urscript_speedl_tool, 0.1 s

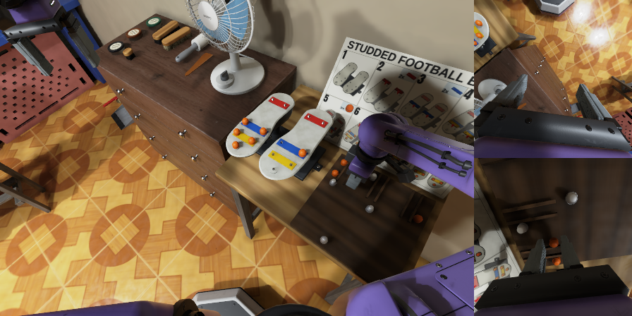R 254 639 329, 0 100 0, -65 0 -76, 31. L -383 264 442, 0 100 0, -100 0 -10, 94. Base. Camera 681, -10 83 55, 99 13 0

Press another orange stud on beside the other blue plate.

speedl(in_tool([0.000, -0.001, 0.038, 0.00, 0.00, 0.00]), a=5) # right
rq_move(172) # right
speedl(in_tool([0.000, 0.000, 0.000, 0.00, 0.00, 0.00]), a=5) # left
rq_move(0) # left
set_base([0.000, 0.000, 0.00])
